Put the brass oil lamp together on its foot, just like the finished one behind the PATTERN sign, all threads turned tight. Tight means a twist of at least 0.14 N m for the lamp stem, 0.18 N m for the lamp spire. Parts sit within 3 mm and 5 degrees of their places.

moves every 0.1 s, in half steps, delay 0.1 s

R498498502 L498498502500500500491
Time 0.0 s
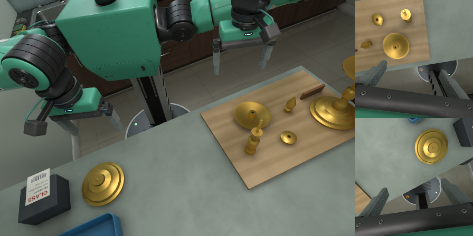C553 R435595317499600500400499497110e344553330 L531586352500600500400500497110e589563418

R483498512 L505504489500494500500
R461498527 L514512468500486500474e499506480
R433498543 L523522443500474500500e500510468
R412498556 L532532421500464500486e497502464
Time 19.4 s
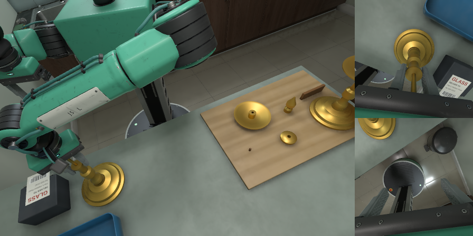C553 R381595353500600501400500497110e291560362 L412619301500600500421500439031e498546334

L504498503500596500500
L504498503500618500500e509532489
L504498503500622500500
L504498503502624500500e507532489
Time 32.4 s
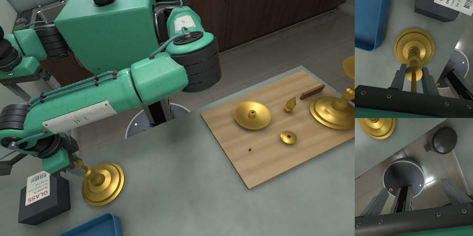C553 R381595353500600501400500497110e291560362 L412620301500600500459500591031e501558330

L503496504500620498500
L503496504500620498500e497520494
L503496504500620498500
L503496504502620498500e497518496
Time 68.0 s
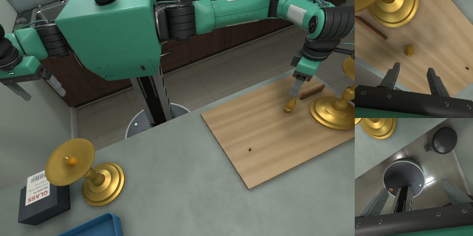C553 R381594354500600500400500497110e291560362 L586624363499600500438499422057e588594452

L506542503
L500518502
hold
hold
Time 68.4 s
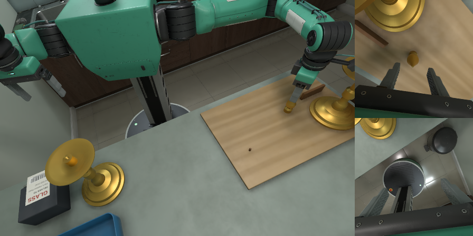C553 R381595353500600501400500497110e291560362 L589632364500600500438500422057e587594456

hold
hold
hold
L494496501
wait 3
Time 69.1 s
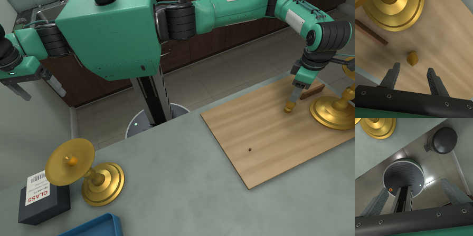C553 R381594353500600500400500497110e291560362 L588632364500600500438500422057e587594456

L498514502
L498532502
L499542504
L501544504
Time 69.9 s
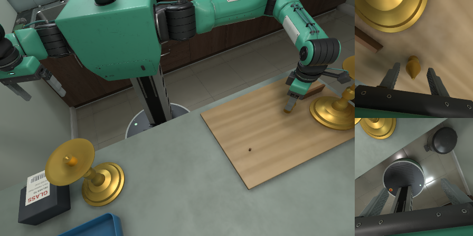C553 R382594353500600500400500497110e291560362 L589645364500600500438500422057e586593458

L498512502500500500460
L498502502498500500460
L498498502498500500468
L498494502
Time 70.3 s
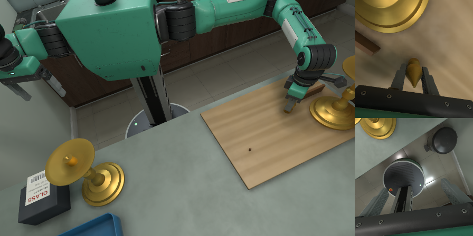C553 R382594353500600500400500497110e291560362 L589648365500600500438500422031e586594458

L498472500
L498446500
L492422499
L481406496502498500500e507500479
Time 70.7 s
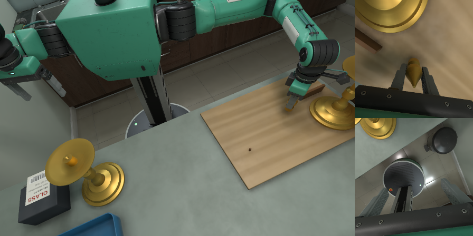C553 R382594353500600501400500497110e291560362 L589643364500600499438499422031e586593458

L458402487502494500500e512500466
L432410477500492500500e516490450
L409430469500492500500e517484443
L397452465502490500500e519480433
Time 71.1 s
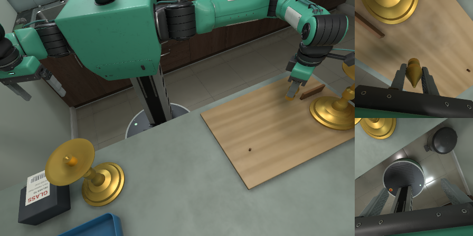C553 R382594354500600500400500497110e291560362 L580624361500600499441499419031e588593452

L390462462500488500500
L388470462500488500500
L386468462500488500500
L386470462500488502500
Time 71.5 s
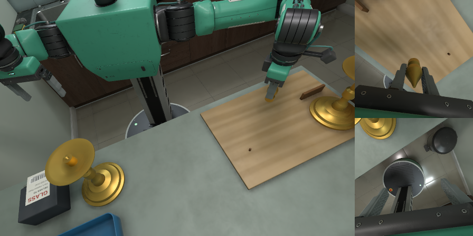C553 R381594353500600501400500497110e291561362 L558615353500600500447500415031e591588436

L386470460500488502500e498460393
L386472462500488500500e491454388
L386472462500488500500e483452383
L386470460500488500500e474452380
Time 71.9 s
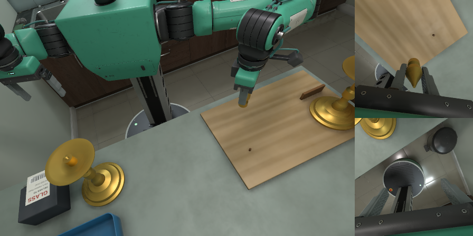C553 R382594353500600500400500497110e291560362 L534610345500600500455500411031e591579414

L388470460498488502500e465454384
L386470460498488502500e455450385
L386470460500488502500
L388470462500488500500
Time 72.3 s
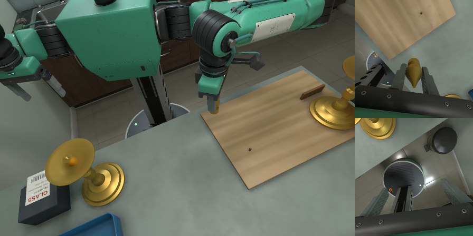C553 R381595353500600500400500497110e291560362 L510604336500600500463500407031e584569389

L388470460498488500500
L388470460498488500500
L388470460498490500500e416454410
L388470460498490502500e411456419
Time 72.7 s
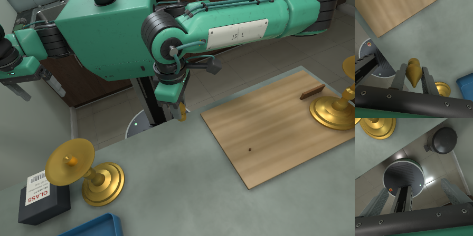C553 R381595353500600500400500497110e291560362 L489599329500600500470500404031e568559367

L390470460498488502500e406460426
L390472460500488500500e400464430
L390472460500488500500
L388470460498488500500
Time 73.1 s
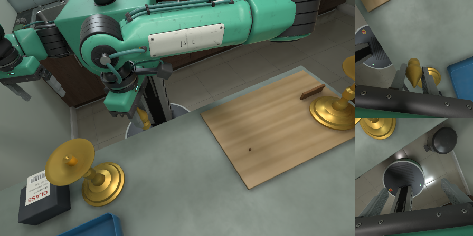C553 R381595353500600500400500497110e291560362 L461592319500600500479501402031e548550351

L390468460498488502500
L388468460498488502500
L390470460498488500500e387476468
L392474460498488500500e384478475
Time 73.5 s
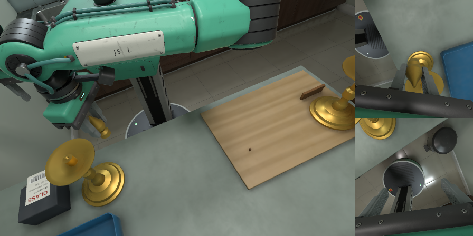C553 R381595353500600500400500497110e291560362 L437586311500600501488501401031e525545340

L394488459498490502500e388492478
L405508464498490502500
L441530478
L479542491
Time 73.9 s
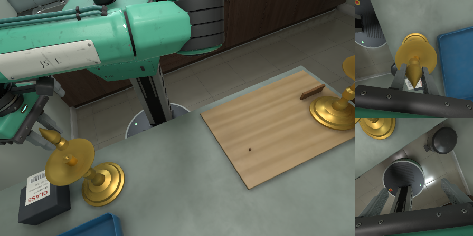C553 R381595353500600500400500497110e291560362 L414584303500600501496501400031e501542336

L502530498
hold
L502498502
hold
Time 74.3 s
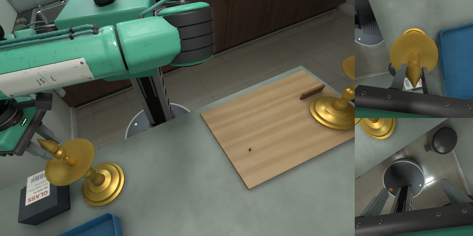C553 R381595353500600500400500497110e291560362 L411590302500600500497500400031e498545334

hold
hold
L506498501
L508498503
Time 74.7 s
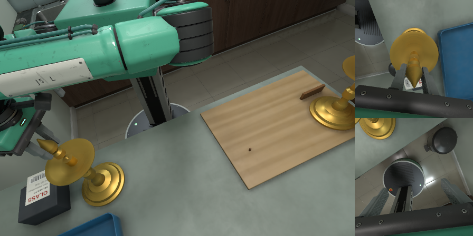C553 R381595353500600500400500497110e291560362 L411591302500600500497500400031e498545334

hold
hold
hold
L500500502
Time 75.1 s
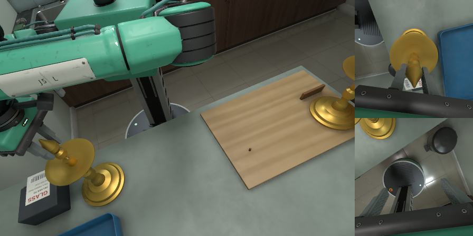C553 R381595353500600500400500497110e291560362 L412591302500600500497500400031e499545334

L500504502
L501508504
L503510504
L502512502
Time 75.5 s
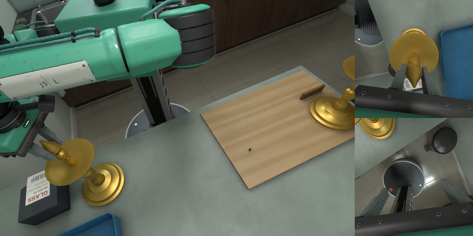C553 R381595353500600500400500497110e291560362 L411592302500600500497500400031e499546334

L502512502
L503510504
L503508504500506500500
L501504504500548500500e495510495
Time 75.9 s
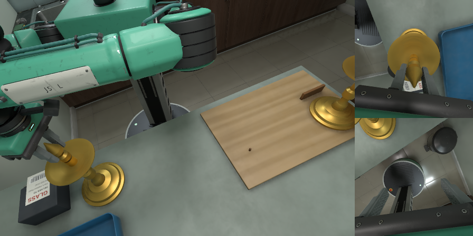C553 R381595353500600501400500497110e291560362 L411595302500600500497500400031e499547333

L501502504500594500500
L501502506502614500500
L501502506502618500500e497526490
L501502506502620498500
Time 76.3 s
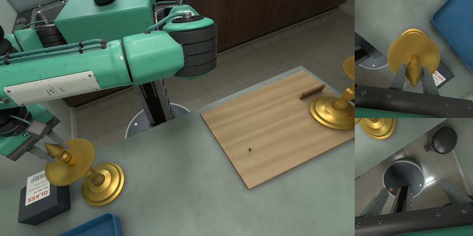C553 R381595353500600500400500497110e291560362 L411595302500600500437500423031e499551332

L501502506502622498500
L503502506502622498500e495526491
L503502506502620498500
L503502506502620498500e495520493
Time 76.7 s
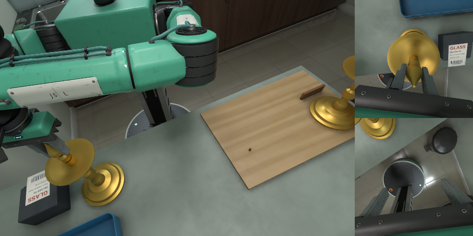C553 R381595353500600500400500497110e291560362 L412595302499600499400499500031e500555331

L503502504502620498500
L503500504501620496500
L503500504499622496500e493520495
L503500504500622498500
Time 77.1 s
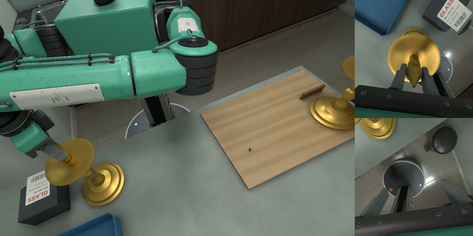C553 R381595353500600500400500497110e291560362 L412596302499600500436499577031e500560329

L503500504500620498500e496496501
L503500504500620498500e499484504
L502500502500620498500
L500500502500620498500e494510497
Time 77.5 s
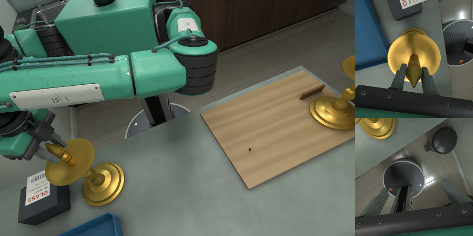C553 R381595353500600500400500497110e291560362 L412596301500600500519500598031e500559329

L500498502500620498500
L500498502500620498500e498492502
L500498502500620500500e498490502
L500498502500618500500e498500500
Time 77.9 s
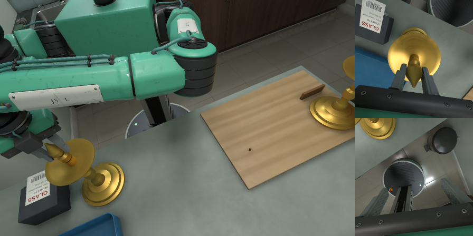C553 R381595353500600500400500497110e291560362 L412596301500600500588500548031e499560329

L500498502500618498500
L501496504500620498500e494510497
L501496504500620498500e496488503
L501496504500620498500e496488503
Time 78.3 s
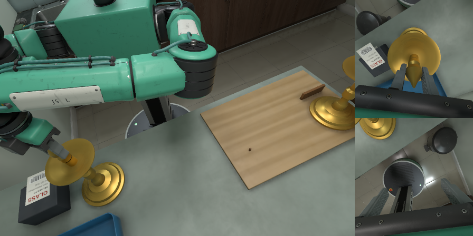C553 R381595353500600501400500497110e291560362 L412596301499600500593501463031e499561329

L501496504500610498500
L501496504500570498500
hold
hold
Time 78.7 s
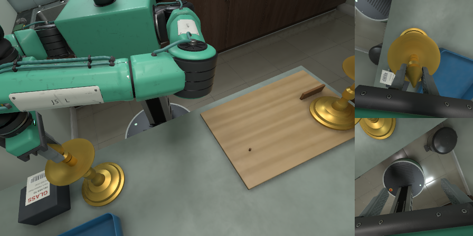C553 R381595353500600501400500497110e291560362 L412596301499600500552501415031e499561329

hold
L500496502500500498514
hold
hold
hold
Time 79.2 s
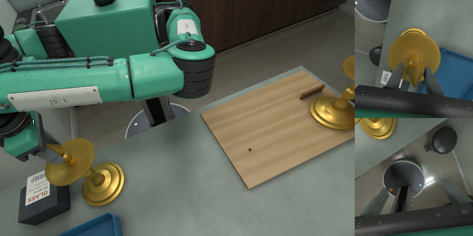C553 R381595353500600500400500497110e291560362 L411595301500600500551500414045e498561329

L504500501498472500500e502492502
L504500501498426502500
L504498503498394502500e503486504
L503498504500384500500
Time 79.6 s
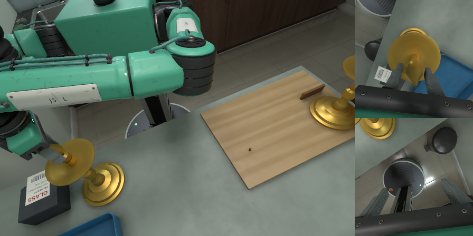C553 R381595353500600500400500497110e291560362 L411596301500600500571500430045e499560329

L503498504500382500500e497482504
L502500502500380500500
L504498501498380502500e501484504
L503498504498382502500e501480506
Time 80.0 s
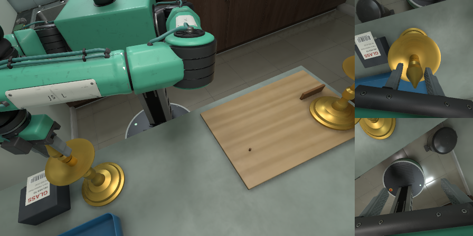C553 R381595353500600500400500497110e291560362 L412596301500600500600500510045e499556330

L503498504498382500500
L503498504500382500500e497480506
L502498502500382502500
L504498501500380502500e499476508
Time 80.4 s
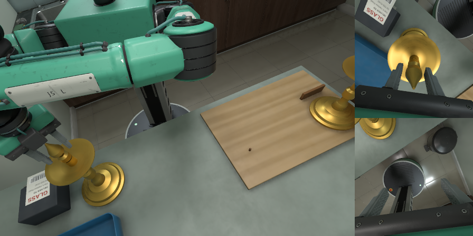C553 R381595353500600500400500497110e291560362 L412596302500600500557500582045e499551332

L504500503500380500500
L503498504498382500500e495476511
L502498502498382500500
L502498502500382500500e495476511
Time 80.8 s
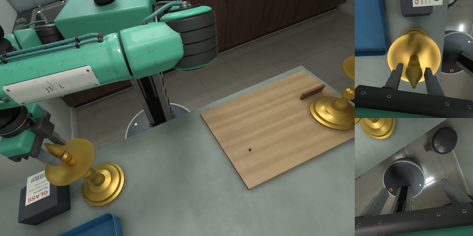C553 R381595353500600501400500497110e291560362 L412596302500600500472500596045e499546334

L503498504500382502500
L504498503498380500500e494470513
L504500501498382500500
L502498502498382502500e490470515
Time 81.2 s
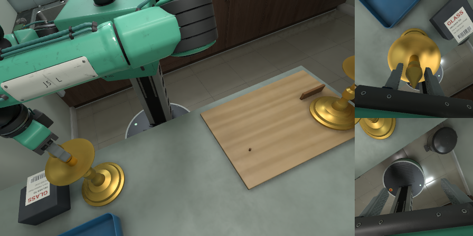C553 R381595353500600501400500497110e291560362 L412596302500600500408500539045e499540337

L502498502500382502500
L504496503500382502500e488468518
L504498503498408500460
L502498502498454500460
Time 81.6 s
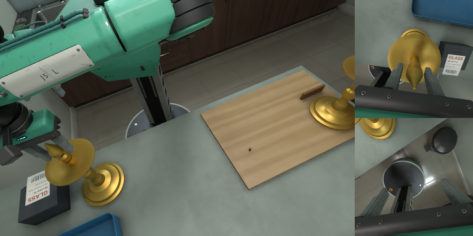C553 R381595353500600501400500497110e291560362 L412596302500600500411500455045e497533341

L503500504500488500467
hold
L504498503500528500500
L504498503500576500500e506524485
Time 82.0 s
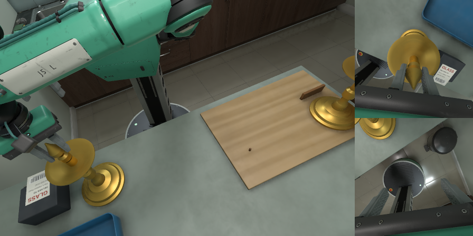C553 R381595353500600501400500497110e291560362 L412596301500600500422500437031e496531342

L504498503502610500500
L505498505502622500500e507538479
L505498505502622500500
L505498505502622498500e504536481
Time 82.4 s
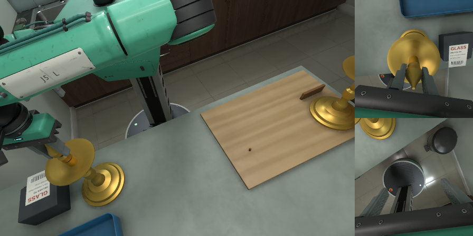C553 R381595353500600501400500497110e291560362 L412596301500600499400500501031e498537339

L505498505502622498500
L505498505502622498500e500534484
L507498505502624498500
L507498505502624498500e498530486
